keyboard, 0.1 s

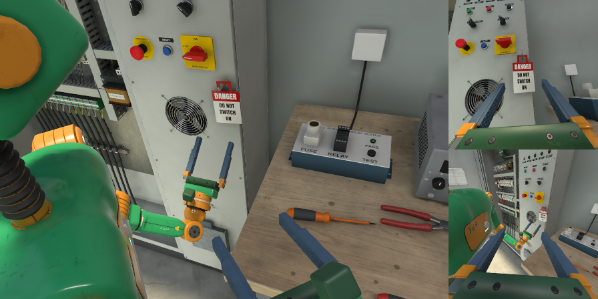R 3 348 246, -40 19 89, 91 8 40, 80. L -81 560 687, 31 -53 79, 93 -2 -37, 80. Camera 660, -6 64 76, 100 10 0

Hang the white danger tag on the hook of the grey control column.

L> a7 f3 s17
